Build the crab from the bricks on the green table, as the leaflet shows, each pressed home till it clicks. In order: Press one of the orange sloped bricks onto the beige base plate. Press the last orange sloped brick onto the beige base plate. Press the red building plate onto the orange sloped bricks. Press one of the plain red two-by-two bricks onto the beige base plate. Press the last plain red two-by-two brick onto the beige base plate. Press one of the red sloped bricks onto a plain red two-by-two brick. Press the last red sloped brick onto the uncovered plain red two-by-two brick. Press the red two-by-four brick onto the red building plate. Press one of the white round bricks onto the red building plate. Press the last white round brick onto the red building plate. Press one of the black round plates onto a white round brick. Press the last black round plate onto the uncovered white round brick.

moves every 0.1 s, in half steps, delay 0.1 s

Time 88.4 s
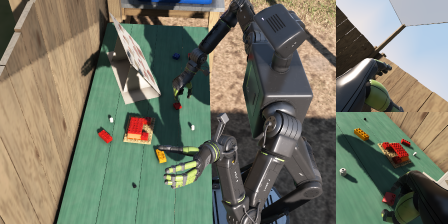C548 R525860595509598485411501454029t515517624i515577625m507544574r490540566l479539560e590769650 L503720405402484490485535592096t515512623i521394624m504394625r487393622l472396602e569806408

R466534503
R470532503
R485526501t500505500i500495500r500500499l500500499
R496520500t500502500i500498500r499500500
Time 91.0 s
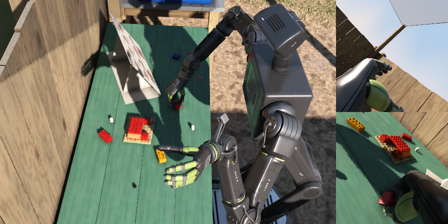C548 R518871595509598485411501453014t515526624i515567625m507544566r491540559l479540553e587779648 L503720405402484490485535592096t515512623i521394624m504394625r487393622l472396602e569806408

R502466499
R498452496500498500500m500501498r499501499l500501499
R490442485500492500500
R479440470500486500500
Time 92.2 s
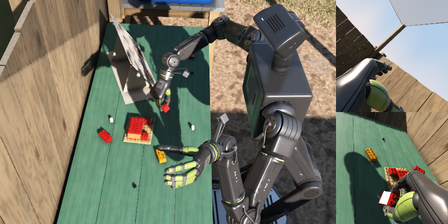C548 R500852570515598490441501419015t515526624i515567625m507545563r490543556l478541551e565792636 L502720405402484490485535592096t515512623i521394624m504394625r487393622l472396602e568806408

R455504435500466500500
R455508435500466500500
R453512436501466502500
R456516437501466502500
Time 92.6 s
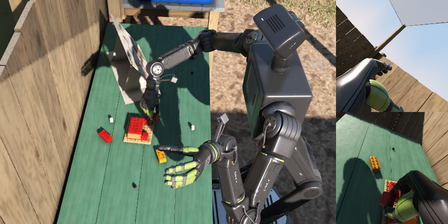C548 R490854556518598494464501407015t515526624i515567625m507545563r490543556l478541551e549798620 L502721405402484490485535592096t515512623i521394624m504394625r487393622l472396602e568806408

R466520448500470500500
R474522459498478501500
R484522477498484501500
R492520488501490502500
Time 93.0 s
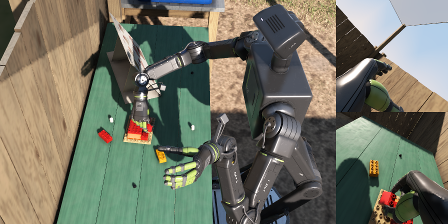C548 R482859545518598497484500401015t515526624i515567625m507545563r490543556l478541551e539800605 L502721404402484490485535592096t515512623i521394624m504394625r487393622l472396602e569806408

R498512496501496502500
hold
hold
hold
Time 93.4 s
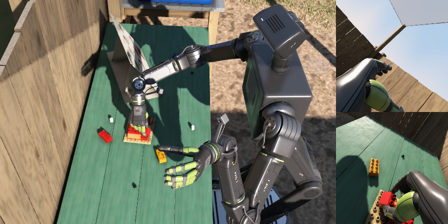C548 R482861544518598498487501401015t515526624i515567625m507545563r490543556l478541551e539800603 L503721405402484490485535592096t515512623i521394624m504394625r487393622l472396602e569806408

hold
R501498502
R502498504
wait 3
R496500500500496500500
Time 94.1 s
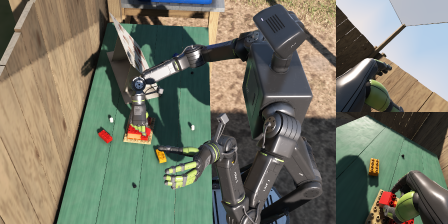C548 R482861545518598498487501401015t515526624i515567625m507545563r490543556l478541551e539800604 L503721405402484490485535592096t515512623i521394624m504394625r487393622l472396602e569806408

R490502498t501519494
R492504497500496500500
R497506499
R499504498
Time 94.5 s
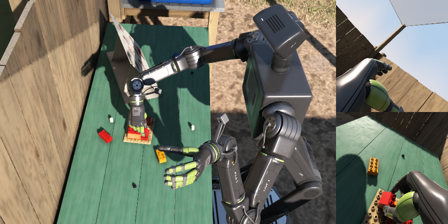C548 R480862544518598499489501401015t515526624i515567625m507545563r490543556l478541551e537800600 L502721404402484490485535592096t515512623i521394624m504394625r487393622l472396602e569806408

R500500500
R498500501
R496500502
R496498502
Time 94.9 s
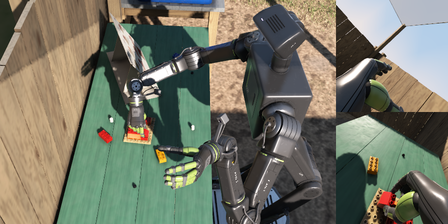C548 R479863544518598499489501401015t515526624i515567625m507545563r490543556l478541551e536800599 L503721405402484490485535592096t515512623i521394624m504394625r487393622l472396602e569806408

hold
R501500502
R503502501
R503502501
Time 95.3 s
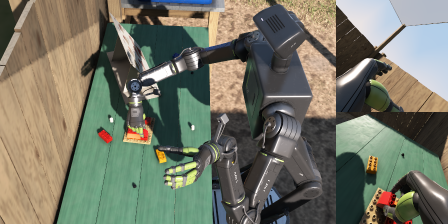C548 R479863544518598499490501401015t515526624i515567625m507545563r490543556l478541551e536800599 L503721404402484490485535592096t515512623i521394624m504394625r487393622l472396602e569806408

hold
hold
R503498501t501523493i504478493
R503496501i504477493
Ri504477492
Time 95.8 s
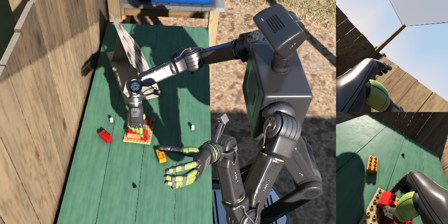C548 R479863544518598499489501401015t514526624i516567625m507545563r490543556l478541551e536800599 L502721404402484490485535592096t515512623i521394624m504394625r487393622l472396602e569806408

hold
R501500502
R501502502
R503506501t503524492
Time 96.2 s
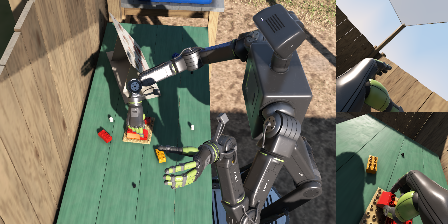C548 R479863544518598499489501401015t514526624i516566625m507545563r490543556l478541551e536800598 L503721404402484490485535592096t515512623i521394624m504394625r487393622l472396602e569806408

R504512500
R507518501502500499500
R509520500504500498500
R509522500505500497500
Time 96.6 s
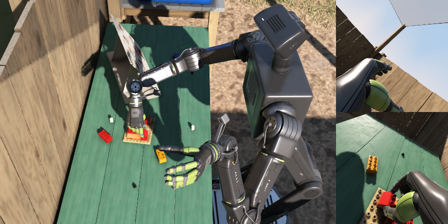C548 R479864544518598499489501401015t514525624i516565625m507545563r490543556l478541551e536800598 L503720404402483490484535592096t515512623i521394624m504394625r487393622l472396602e569806408

R510522502507500497500i503479493
R507520501507500497500
R505518502508500498500
hold
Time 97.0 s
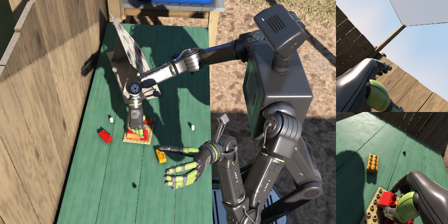C548 R479865543519598504489506401015t514525624i516565624m507545563r490543556l478541551e535800596 L503721404402484490485535592096t515512623i521394624m504394625r487393622l472396602e568806408

hold
hold
R508518503499500498500
R509518505495500498500
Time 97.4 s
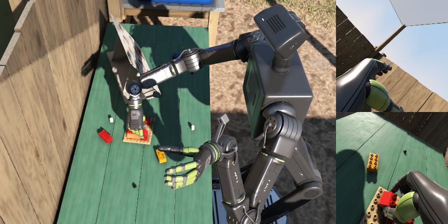C548 R479865544519598504489506401015t514525624i516565625m507545563r490543556l478541551e535800596 L503721404402484490485535592096t515512623i521394624m504394625r487393622l472396602e568806408

R509518505493500499500
R509516505491500500500
R507512505492500502500
R504512505494500501500
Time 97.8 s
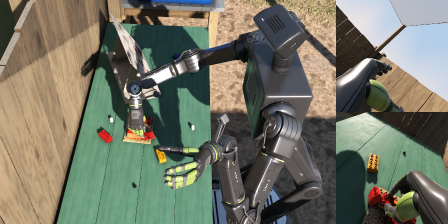C548 R479866544519598498489500401008t515530623i516561624m507545563r490543556l478541551e536801597 L503721404402484490485535592096t515512623i521394624m504394625r487393622l472396602e568806408

R502512504499498498500
R498512501508498498500
R500512500513500498500
R505512502513500498500e495492498
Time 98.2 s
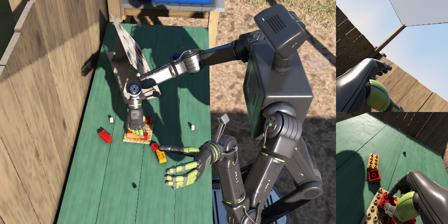C548 R478866543519598502490504401008t516530623i517560624m507545563r490543556l478541551e535800595 L503721404402484490484535592096t515512623i521394624m504394625r487393622l472396602e568806408

R506512504
hold
hold
R501498502500500500500
hold
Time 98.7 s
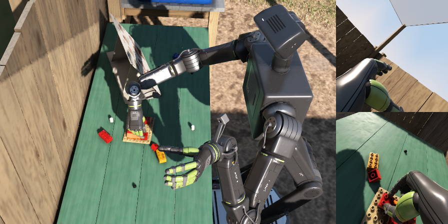C548 R479866543520598504490506401008t516530623i516560624m507545563r490543556l478541551e534799595 L503721404402484490485535592096t515512623i521394624m504394625r487393622l472396602e568806408

hold
hold
hold
R503498501
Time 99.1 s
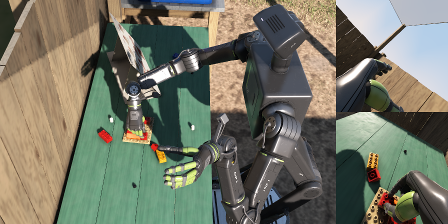C548 R478866543520598504490506401007t516531623i516561624m507545563r490543556l478541551e534799596 L502721404402484490485535592096t515512623i521394624m504394625r487393622l472396602e568806408

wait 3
Rt501518494
R505504502t500511497i501490497m500500502r500499502l500500501
R506512504503500501500t499497500i499505500m500499505r500499504l501498505
Rt499487501i499515501m500497508r500497507
R507512505502500499500t499485502i499518502m499499508r500498507l501498506
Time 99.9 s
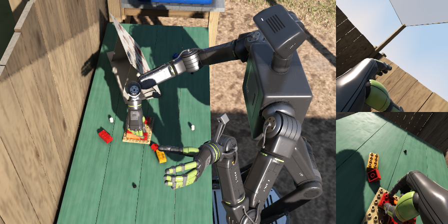C548 R478866543519598504489507401008t516529623i516562623m507544566r490542559l479540554e534799596 L503720404402483490484535592096t515512623i521394624m504394625r487393622l472396602e569806408

Rt499485502i499517502r500499505
Rt500494500i500505500m500501504r500500502l500500502
Rt500499500i500499500r500500501l500500501
Rt500502500r500500501
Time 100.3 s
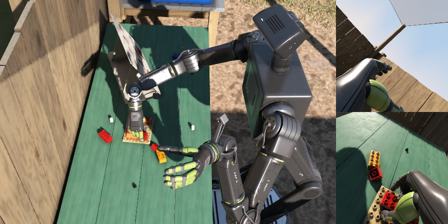C548 R479868544520598505489507401032t515514625i515579625m506543574r490540565l479539559e535800596 L502721405402484490485535592096t515512623i521394624m504394625r487393622l472396602e568806408

hold
R501496502t500501500
R501488502
R503474501
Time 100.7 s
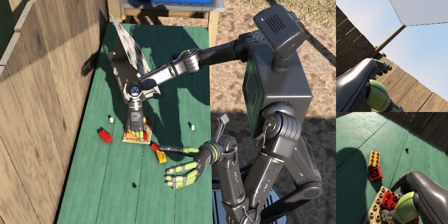C548 R479867544520598505490507401029t515516625i515577626m506543574r490540566l479539559e535800596 L503721404402484490485535592096t515512623i521394624m504394625r487393622l472396602e568806408

R512462510
R519454520
R519458520
R514468515
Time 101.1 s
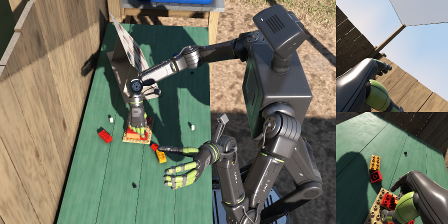C548 R481859546519598505489507401029t515516625i515577626m506543574r490540566l479539559e537797604 L503721404402484490485535592096t515512623i521394624m504394625r487393622l472396602e569806408

R509484509
R504494503
hold
hold
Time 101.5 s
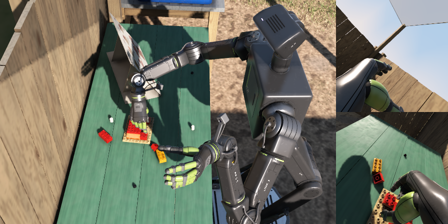C548 R483857548520598505490507401029t515516625i515577626m506543575r490540566l479539559e537797605 L502721405402484490485535592096t515512623i521394624m504394625r487393622l472396602e568806408

R504494500500504500500t500497500i500503500
R506490499498508501500
R509490496498512501500
R513492489498516501500
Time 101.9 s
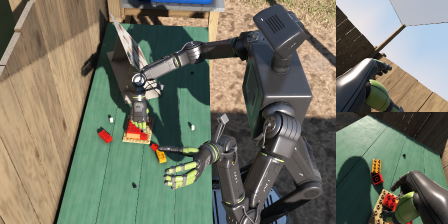C548 R483856547520598504485506401033t515514625i515580626m506543575r490540566l479539559e539797608 L502721404402484490485535592096t515512623i521394624m504394625r487393622l472396602e568806408

R519494484496522502500
R524496481495528503500
R527500478495530503500
R529500477495532503500e527506527
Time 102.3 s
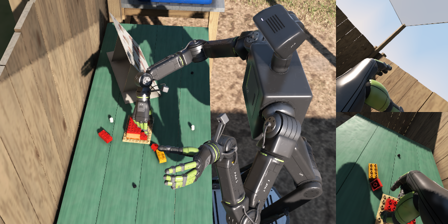C548 R487855543519598498468504405033t515513625i515580626m506543575r490540566l479539559e544799613 L503721405402484490485535592096t515512623i521394624m504394625r487393622l472396602e569806408

R529504477495534504500e527504527
R531506476495534504500
R530508474495532504500
R528508475495532504500
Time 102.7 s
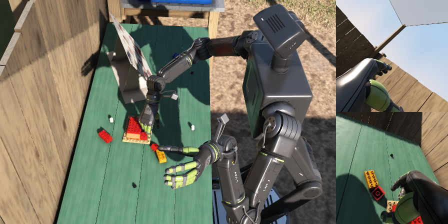C548 R493856537514598490446500416033t515513625i515580626m506543575r490540566l479539559e550801618 L503721405402484490485535592096t515512623i521394624m504394625r487393622l472396602e569806408

R529512477497534504500
R527514478497534504500
R521516483495528504500
R514516489495524504500
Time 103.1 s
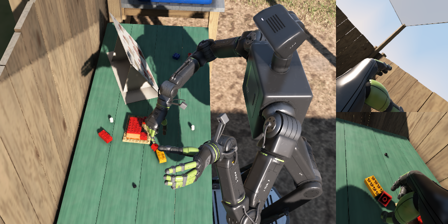C548 R498859532508598485427496432033t515513625i515580626m506543575r490540566l479539559e556807618 L503721405402484490485535592096t515512623i521394624m504394625r487393622l472396602e569806408

R509516496499518503500
R505512497501512502500
R504506500
R503502501
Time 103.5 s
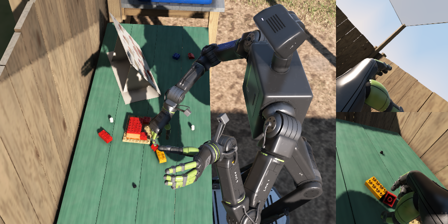C548 R500862531505598483420494441033t515513625i515580626m506543575r490540566l479539559e560811617 L503721405402484490485535592096t515512623i521394624m504394625r487393622l472396602e569806408

hold
hold
R487510500498500501500
R472520498
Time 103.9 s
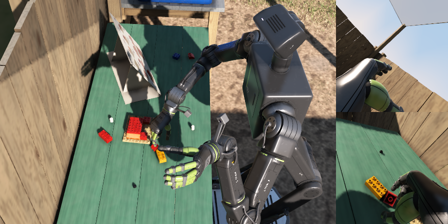C548 R499863531505598483420493441033t515513625i515580626m506543575r490540566l479539559e559811616 L503721405402484490485535592096t515512623i521394624m504394625r487393622l472396602e569806408

R468524498497500499500
R472520498t500501500i500499500
R485518501t500506499i500495499m500500499r500500499
R498518501t500503500i500497500m499500500r500501500
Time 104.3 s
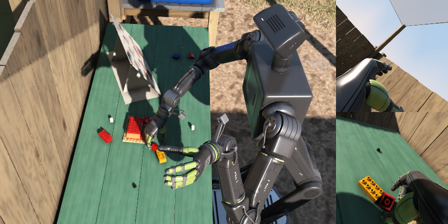C548 R493868530505598481420493441033t515514625i515580626m506543574r490540566l479539559e557812613 L502721404402484490485535592096t515512623i521394624m504394625r487393622l472396602e569806408

R503514501t500505500i500496500m500500499
R503508501t500499500i500501500m500500501r500500501
R501504502i500501500
hold
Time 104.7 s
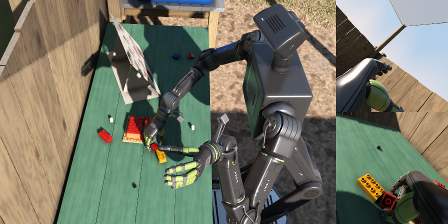C548 R493871530505598481420493441027t515518624i515576625m506543574r490540566l479539559e557812612 L503721405402484490485535592096t515512623i521394624m504394625r487393622l472396602e569806408

hold
Rt500504500i500495500m500500499
hold
Ri500495500
Rt500504500i500495500
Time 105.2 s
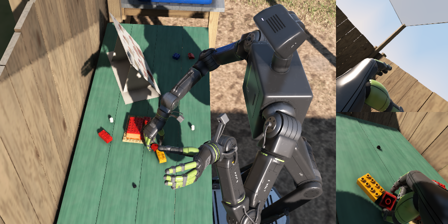C548 R493871530505598482420493441025t516519624i515573625m506543574r490540566l479539559e557812612 L503721405402484490485535592096t515512623i521394624m504394625r487393622l472396602e569806408

Ri500495500
Rt500504500i500495500
Rt500499500i500495500
Rt499499500i500497500
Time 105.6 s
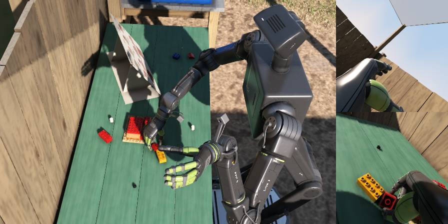C548 R493871530505598482420493441021t516520624i515568626m506543574r490540566l479539559e557812612 L503721405402484490485535592096t515512623i521394624m504394625r487393622l472396602e569806408

Rt499505499i500496499r500500499
Rt500509499i501494498m500500497r500500497l500501498
Rl501500497
Rt500509499m500500497r500500497l501500497
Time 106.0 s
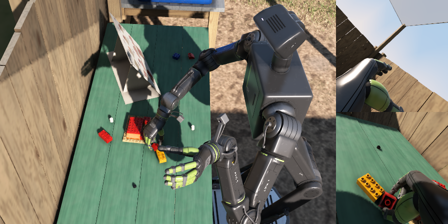C548 R493871530505598482420493441019t516521624i516566625m506543572r490540564l479539557e557812612 L503721404402484490485535592096t515512623i521394624m504394625r487393622l472396602e569806408

Rt500507499i500495499m500500497r500500497l501501498
Rm500500497r500500497l500500498
Rt500506499i500495499m500500497r500500497l500500498
hold
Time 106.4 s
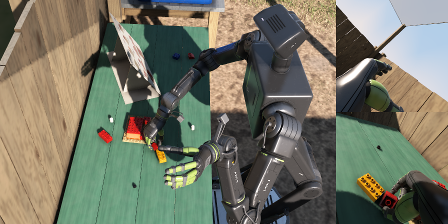C548 R493871530505598482420493441016t516523624i515565625m506544568r490540560l479539554e557812612 L503721404402484490485535592096t515512623i521394624m504394625r487393622l472396602e569806408

R504500505m500500497r500501498l500501498
R507500505
R511500508500506500500
R514500511500514500500i501494499m500501499r499501499l500501499
R518500514500524500500
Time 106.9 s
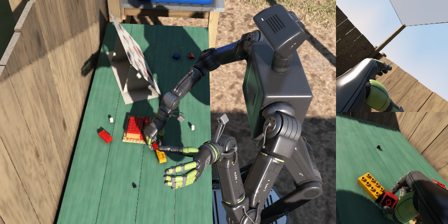C548 R494871531504598481418493443015t515524624i515566625m507544565r490541559l479540553e559814613 L502721404402484490485535592096t515512623i521394624m504394625r487393622l472396602e569806408

R520500515501534502500
R524500513501540502500
R526500512500540500500
R525500510500540500500
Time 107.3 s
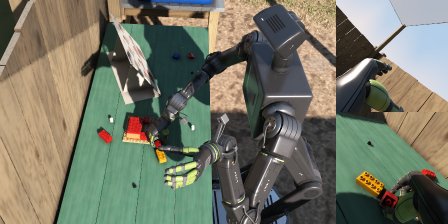C548 R497871533499598481407492465016t515524624i515566625m507544564r490542558l478541552e569820612 L503721405402484490485535592096t515512623i521394624m504394625r487393622l472396602e569806408

R527500509501540502500
R529500510501540502500e544530476
R531500509500540500500e541526475
R533500508500540500500
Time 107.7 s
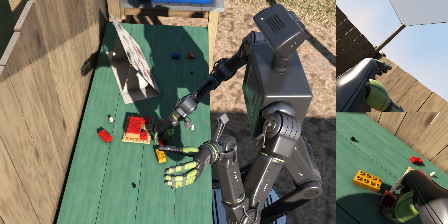C548 R503871535493598482401492494016t515524624i515566625m507544564r490542558l478541552e579827607 L503721404402484490485535592096t515512623i521394624m504394625r487393622l472396602e568806408

R535500508501540502500
R537500507501540502500
R537498507500540500500
R537498507500540500500
